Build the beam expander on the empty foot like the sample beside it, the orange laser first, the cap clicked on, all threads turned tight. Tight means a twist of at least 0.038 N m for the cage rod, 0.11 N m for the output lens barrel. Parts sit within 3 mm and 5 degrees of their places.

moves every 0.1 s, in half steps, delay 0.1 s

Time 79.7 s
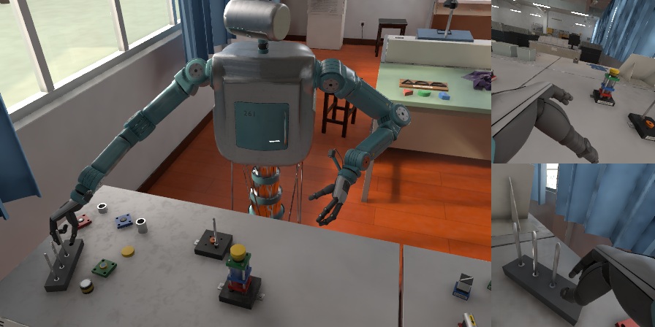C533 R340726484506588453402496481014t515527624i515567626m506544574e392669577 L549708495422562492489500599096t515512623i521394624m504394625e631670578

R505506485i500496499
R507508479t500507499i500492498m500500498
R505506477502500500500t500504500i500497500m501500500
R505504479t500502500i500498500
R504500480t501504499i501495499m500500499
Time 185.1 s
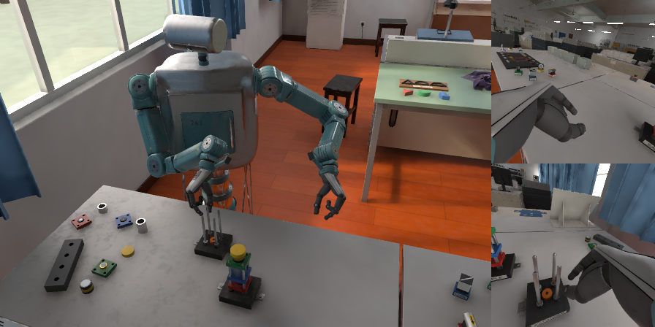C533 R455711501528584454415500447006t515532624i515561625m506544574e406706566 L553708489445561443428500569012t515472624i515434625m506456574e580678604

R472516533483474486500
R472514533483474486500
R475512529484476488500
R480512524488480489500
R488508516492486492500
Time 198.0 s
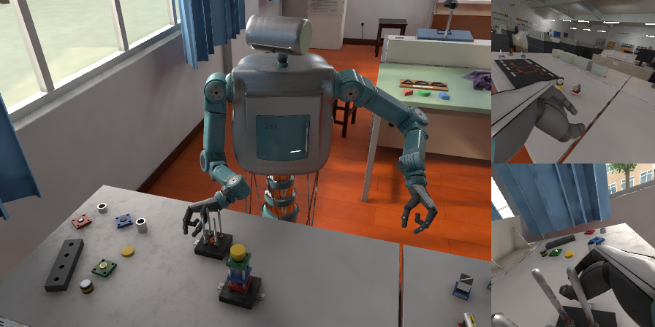C533 R444724489467553422408501540005t519533625i515561625m506544574e458713581 L617708471442562447432500574012t515472624i515434625m506456574e653678584

R533500516t497496500
R535500516t496493500
R538500515t495490501
R537500510t495487501
R522500503t496486502
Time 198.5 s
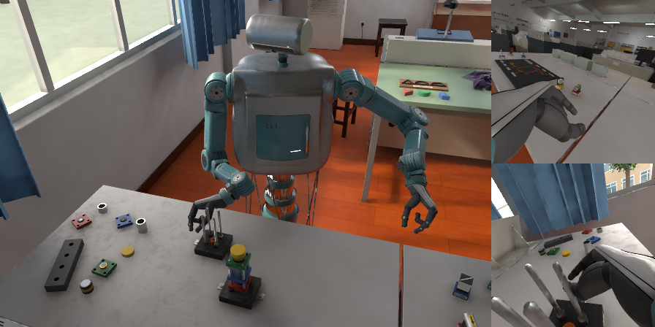C533 R449724493467553422408501540000t515539623i515561625m506544574e459713584 L618708471442561447432500574012t515472624i515434625m506456574e653678584

Rt497484502
Rt497482503
Rt498482503
Rt498481503
R521500499t498481502
R526500504t498481502
R529500507t499480502
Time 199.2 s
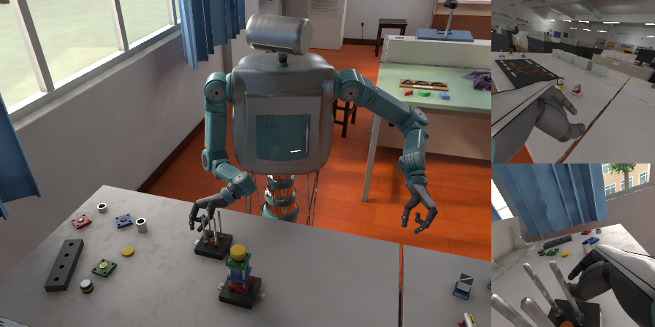C533 R449724494466553422408501540002t514536624i515561625m506544574e460713585 L618708471442562447432500574012t515472624i515434625m506456574e653678584

R529500507t499479502
R529500507t500478502
R529500507t500477502
R529500507t500477502
R523502505t501478502
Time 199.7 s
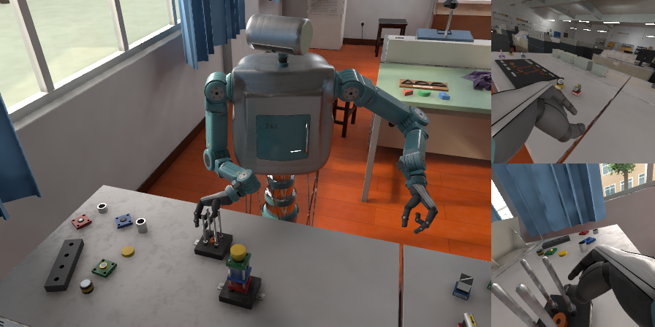C533 R453724497466553422409500540003t514535623i515561625m506544574e462714586 L618708471442561447432500574012t515472624i515434625m506456574e653677584

R510500508t501477503
R497500512t500477503
R500498516t500478503
R510498521t500478501i500504500
R514498520505494497500t498481500
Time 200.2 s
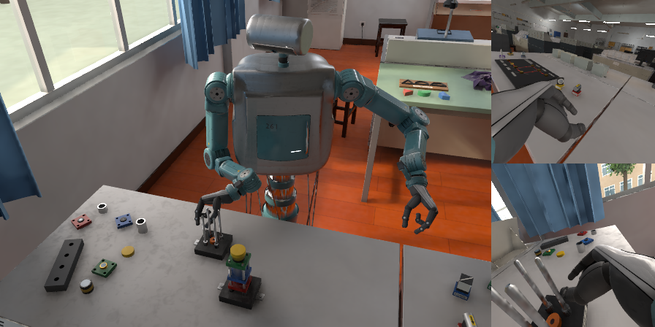C533 R453724501465553423409500541013t516525625i515561625m506544574e461714590 L618708471442561447432500574012t515472624i515434625m506456574e653677584

R510500510509488496500t499485500e483498511
R502500502515482495500t499503500
R496500499522478493500t500516499
R494500499524476493500t500518499
R497500497524474493500
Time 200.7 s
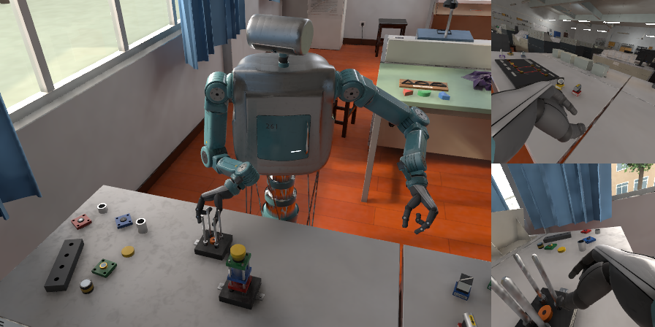C533 R455724502479564426404500527021t515519625i515565625m506544574e456713592 L618708471442561447432500574012t515472624i515434625m506456574e653677584

R497500495526474495500e485498501
R497500495528474496500t500503500e498500500
R499500496527474498500
R499500496525474499500
R497502495523474499500
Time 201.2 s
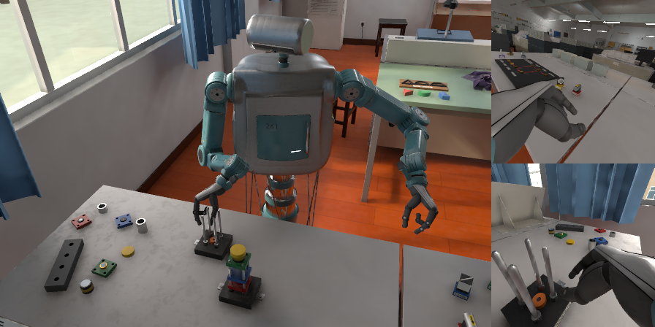C533 R455725502498581441400500504011t515528625i515565625m506544574e452712591 L618708471442561447432500574012t515472624i515434625m506456574e653678584

R497504495522472501500
R497504495518468502500
R499504496514466501500
R499504496510466502500
R499504496508466502500
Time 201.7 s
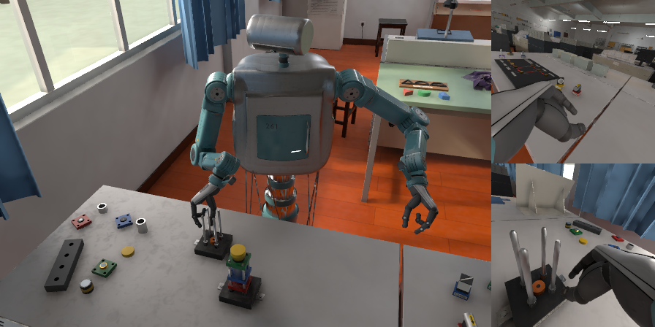C533 R455726501511589457403500476011t515528625i515565625m506544574e443710590 L618708471442561447432500574012t515472624i515434625m506456574e653677584

R498506498508464502500
R497506497505464503500e449478509
R498506498503468503500
R498504498503474503500
R500502498504482501500
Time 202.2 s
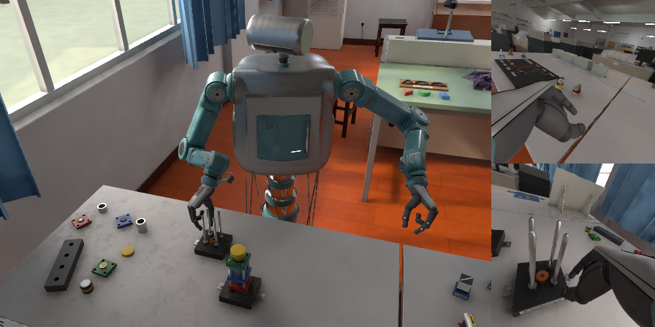C533 R455728501520592467415500447011t515528625i515565625m506544574e432705592 L618708471442561447432500574012t515472624i515434625m506456574e653678584

R500502498502490500500
R500500498500494500500
hold
hold
hold
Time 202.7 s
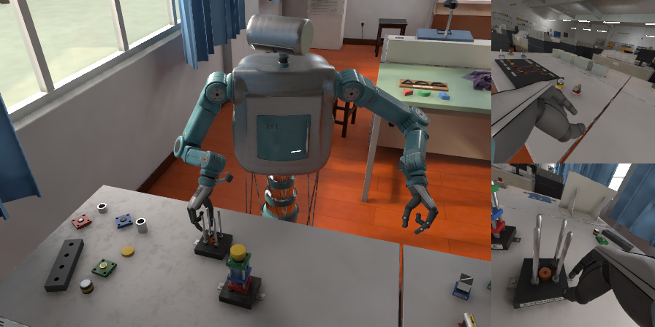C533 R455728501522592469419500441011t515528625i515565625m506544574e430704592 L618708471442561447432500574012t515472624i515434625m506456574e653678584

hold
R503506497
R506510491
R509512486502500500500
R510510482
R510506482
R511506486
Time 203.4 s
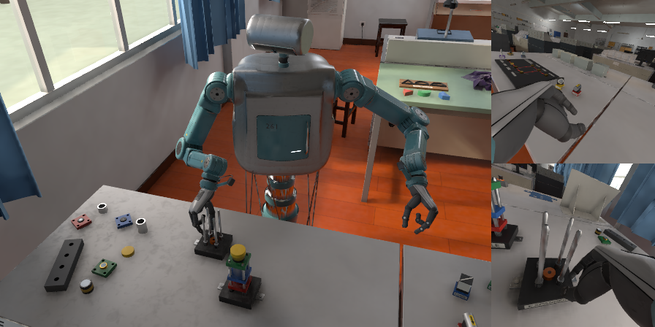C533 R457730497522593470419500441011t515528625i515565625m506544574e433706589 L618708471442561447432500574012t515472624i515434625m506456574e653678584

R509504488
R507502489
hold
R502500498
hold
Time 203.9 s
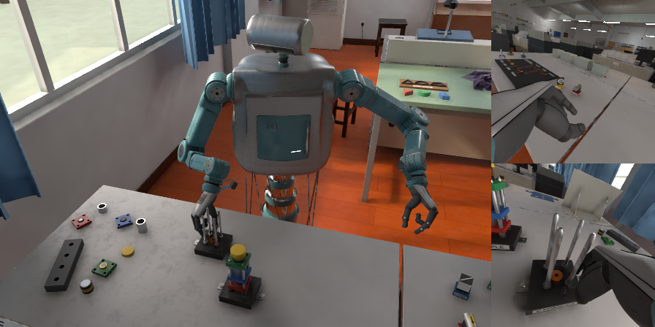C533 R459731495522593470419500441011t515528625i515565625m506544574e435707587 L618708471442561447432500574012t515472624i515434625m506456574e653678584

Rt500505500i500496500
hold
Rt500506500i500495500
Rt500505500i500495500
Rt500501500i500495500
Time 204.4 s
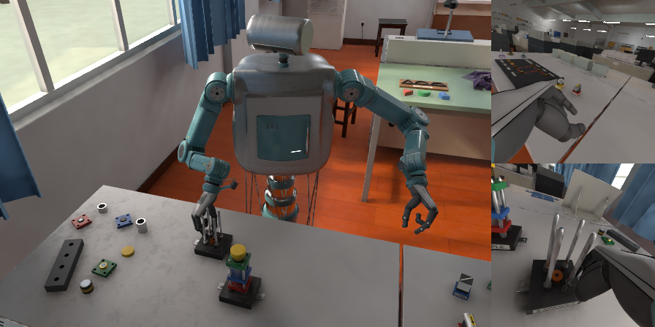C533 R459731495522593470419500441004t515533625i516560626m506544574e435707587 L618708471442561447432500574012t515472624i515434625m506456574e653678584

hold
Rt501513496i502489496m500500499
Rt503525490i504478490m500500497
Rt504534484i506471484
Rt504532485m500500497
R500498500500502500500t504532485i506471485m500500497
R500498500500504500500m500500497
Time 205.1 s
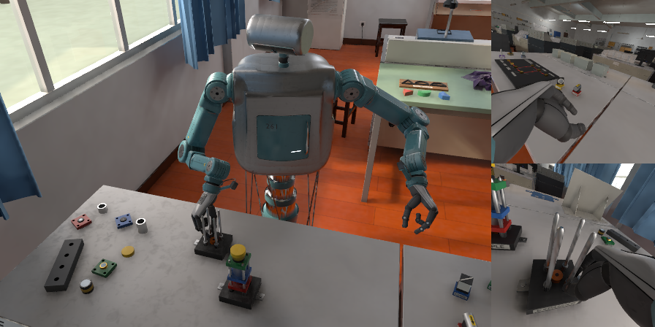C533 R459731495522593470419500441000t515536624i516558625m506544571e435707587 L618708471442561447432500574012t515472624i515434625m506456574e653678584

R500498500500510500500m500500497
R500498500500518500500
R502500502500526500500m500500497e530512486
R502500502500532500500
R502500502500536500500
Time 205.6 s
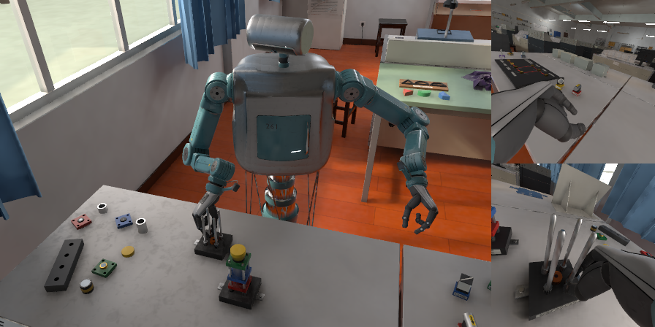C533 R459731495517593467410501457000t514536624i516558625m507544566e442709584 L618708471442561447432500574012t515472624i515434625m506456574e653678584

R502500502500536502500m500500497
R502500502500536502500
R502500502500536500500
R502500502500536500500t507529487i505473487m500501498
R502500502500536500500t508530486i505472486e537502471
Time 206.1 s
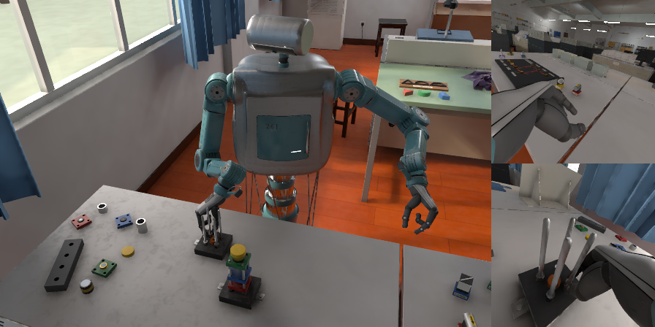C533 R459731495505593463401500489000t512536624i516558625m507545563e454712579 L618708471442561447432500574012t515472624i515434625m506456574e653678584

R502500502502534500500t509531486i505471485
R502500500502530500500
R500500502500522500500t510530486
R500500502500514500500
R500500502500508502500
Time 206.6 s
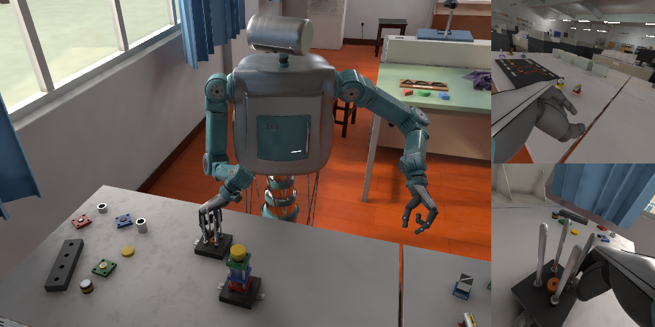C533 R460731495496593463401501512000t511537624i517558625m507545562e461712573 L618708471442561447432500574012t515472624i515434625m506456574e653678584

hold
R498500502500502500500t512530486
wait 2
Rt506516495i501484494
Rt499500500i500499500
Rt500499500i500501500
Rt500499500i500502500
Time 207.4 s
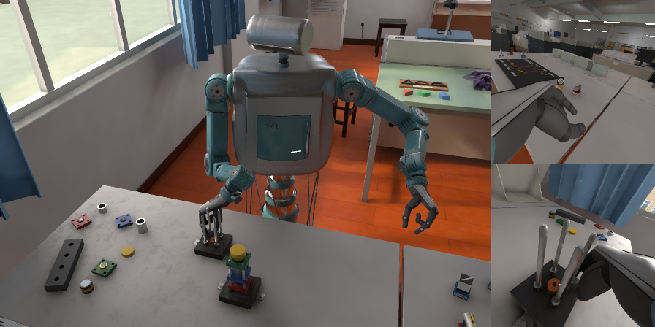C533 R460731495495593463401500514002t511535624i517559626m507545562e462712573 L618708471442561447432500574012t515472624i515434625m506456574e653678584

Rt501499499
Rt500498500i500503500
Rt502494500i499505500m500499504
Rt504494500i499504500m500498507
Rt504496501m500499508
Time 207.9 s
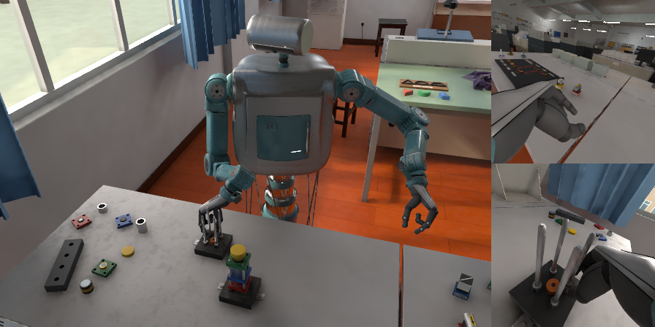C533 R459731495495593463401500514008t512531624i517563626m507545564e462712573 L618708471442561447432500574012t515472624i515434625m506456574e653678584

Ri499500500m500498505
Rm500499504
Rt500501500m500499503
R500498502500498500500t500500499i499501500
R501494506500494500500m500501502
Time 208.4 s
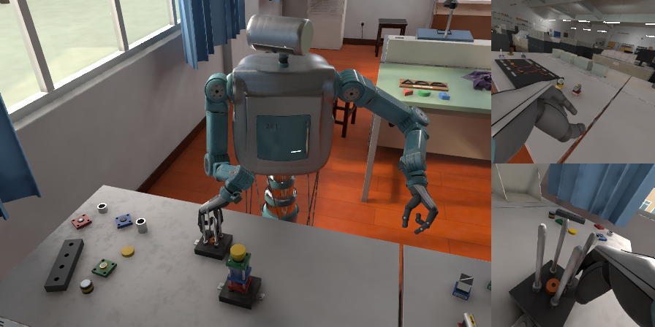C533 R459731495495593463401500513010t515529625i515565626m507542573e462712573 L618708471442561447432500574012t515472624i515434625m506456574e653678584

R501490515500488500500t500499500
R499486522500482500500
R498484528500476500500
R497482530500476500500
R498484526500480500500
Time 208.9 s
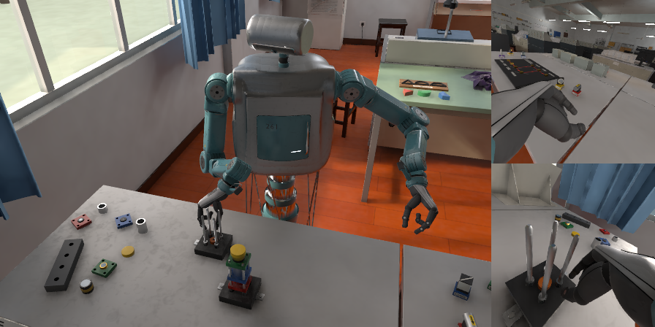C533 R459727501501593462400500497012t515527625i515566626m507543574e456713580 L618708471442561447432500574012t515472624i515434625m506456574e653678584

R498488516500486500500
R500494508502492500500
Re503500507
R500500502500498500500
hold
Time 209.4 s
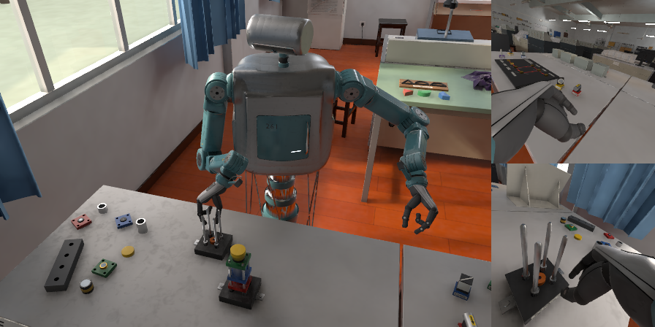C533 R459725504504593463401500489012t515528625i515566626m507543574e454712584 L618708471442561447432500574012t515472624i515434625m506456574e653677584

hold
hold
R491498502498502500500t500496500i500504500
R481496504498506500500t500490500i500510500
R463494508494510501500t500485500i500515500e507504522
R446492514492512500500t500482500i500518500e507504534
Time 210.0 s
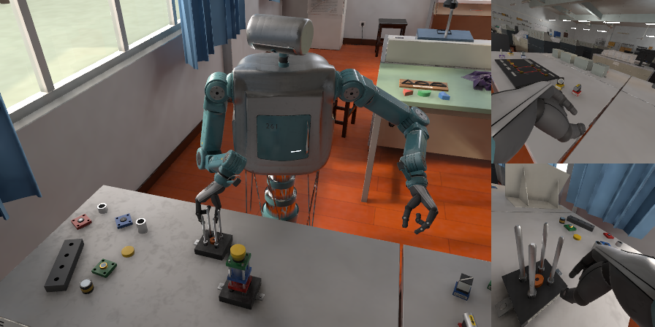C533 R456725504503592462400500492021t515522625i515572626m507543574e454713586 L618708471442561447432500574012t515472624i515434625m506456574e653678584

R426490520490516500500t500482500i500517500e487498538
R411486523487520501500e489496541
R402486525485524501500e499498543
R399488529485524501500
R397490528485524503500
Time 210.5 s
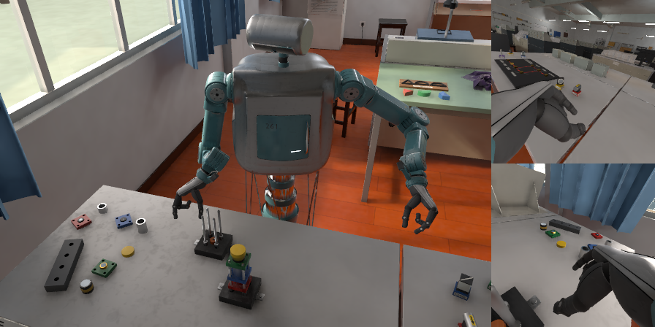C533 R434722510496588452400501509050t515502625i515591626m507543574e452712597 L618708471442561447432500574012t515472624i515434625m506456574e653677584

R396492526485524505500
R398494526485524505500e477490530
R400496527485524505500e476490525
R398498526485526505500e481490520
R398502526486526507500e484492515
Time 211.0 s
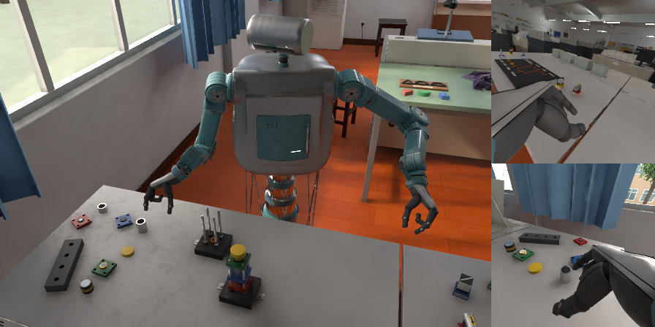C533 R407720516482580442405501530051t515501625i515591626m507543574e446709604 L618708471442561447432500574012t515472624i515434625m506456574e653677584

R398506526486524507500e485494511
R398510524486524507500e487496505
R400512525486524507500e488496499
R400516525486524509500e489496493
R400520525488524510500e487498487
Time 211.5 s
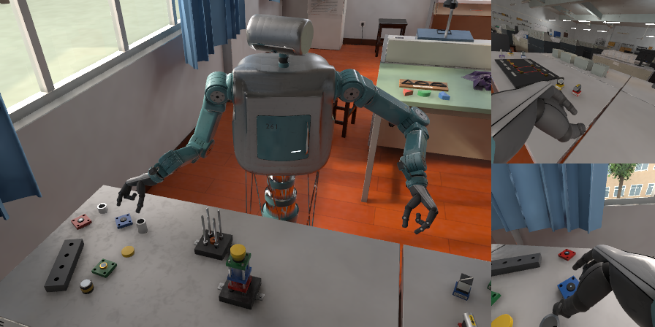C533 R379722523465570438413501550051t515501625i515591626m507543574e442708605 L618708471442561447432500574012t515472624i515434625m506456574e653678584

R401522523488524510500e484498480
R405524522488524510500e483498474
R412526519490524510500e482496469
R424524518492520508500
R438520513494516507500
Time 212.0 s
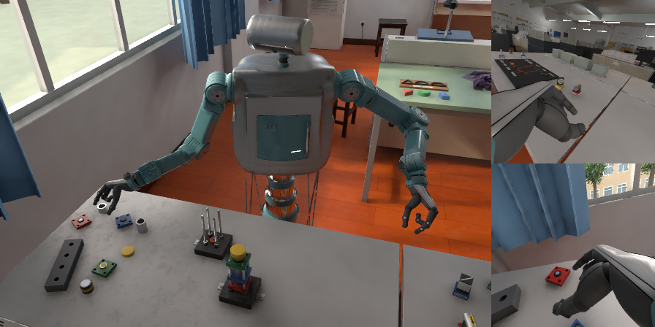C533 R355727528448561440425500566051t515501625i515591626m507543574e438707601 L618708471442561447432500574012t515472624i515434625m506456574e653677584

R459512509497510505500
R476508505497506503500
R489504502
hold
R500500500
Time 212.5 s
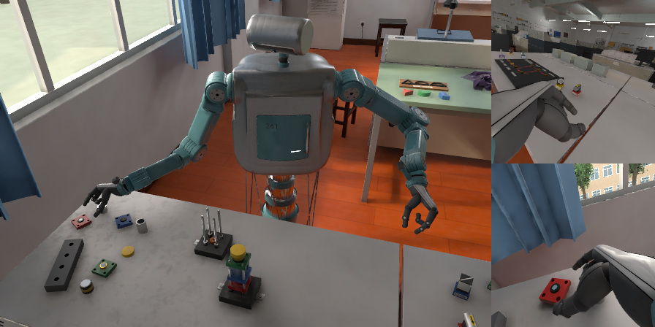C533 R344730530441557443431500572051t515501625i515591626m507543574e436707596 L618708471442561447432500574012t515472624i515434625m506456574e653677584

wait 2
R495506495
R490512490
R483518484500502500500
R480522481
R482520482
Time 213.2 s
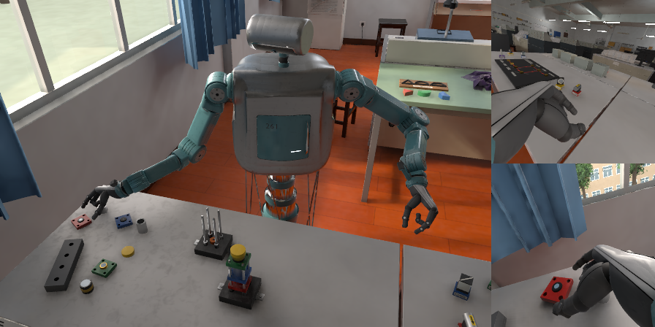C533 R342733528440557443431500573051t515501625i515591626m507543574e434706591 L618708471442561447432500574012t515472624i515434625m506456574e653677584

R487516485
R489514487
R488514489
R488512489
R492510492
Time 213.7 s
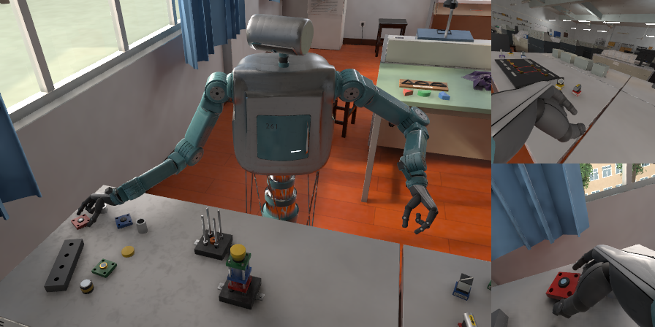C533 R338737525440557443431500573051t515501625i515591626m507543574e433705587 L618708471442561447432500574012t515472624i515434625m506456574e653677584

hold
R498502498
hold
R500500500t500504500i500498500
hold
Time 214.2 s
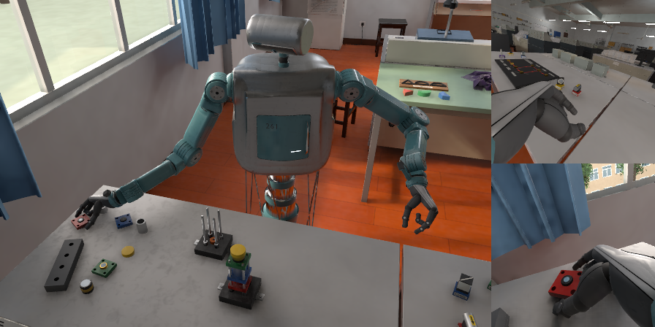C533 R337738523440557443431500573047t515504625i515590626m507543574e432705585 L618708471442561447432500574012t515472624i515434625m506456574e653677584

hold
Rt500504500i500498500
Ri500498500
Rt500503500i500498500
Rt500503500i500498500
Rt500503500i500498500
Rt500503500i500497500
Rt500503500
Rt500503500i500498500
Rt500503500i500497500
Rt500503500
Ri500497500
Rt500503500i500497500
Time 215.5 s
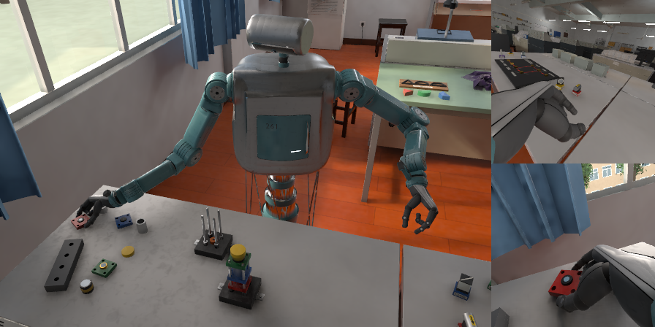C533 R337738523440557443431500573035t515513625i515582626m507543574e432705585 L618708471442561447432500574012t515472624i515434625m506456574e653677584

Rt500499500i500501500
Rt501507499i501493499m499500499
Rt502516498i502484498m500500497
Rt502522496i502478496
Rm500500497
R500494500t502524496i502477496m500500497
R500484500m500500497
R500470500m500500497
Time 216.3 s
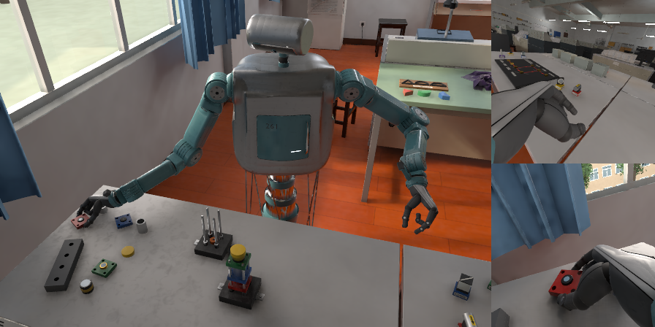C533 R337737523440557444431500573032t515515624i515580625m506543570e432705585 L618708471442561447432500574012t515472624i515434625m506456574e653677584

R500460500t502523495m500500497e491496512
R500458500500500502500
R500466500m500500497
R500478500
R500488500
